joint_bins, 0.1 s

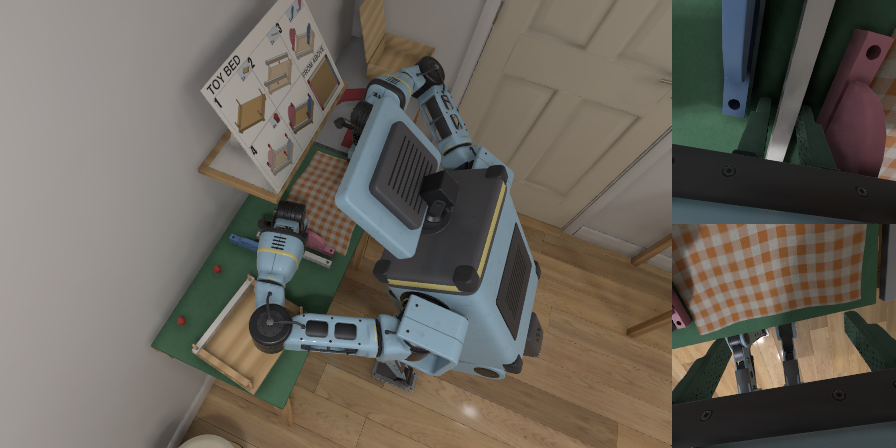R joints 152 44 -84 121 118 -100 81, 398 -169 966, 0 0 -100, 0 -100 0, 110. L joints 127 27 -90 104 91 -90 78, 496 85 793, 0 0 -100, 2 -100 0, 25. Torso joints 257. Base. Camera 206 596 1965, 15 -48 -86, -91 -40 6

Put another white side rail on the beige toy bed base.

128 128 128 128 128 128 128 255 128 128 128 128 128 128 128 1 128 128 128 128
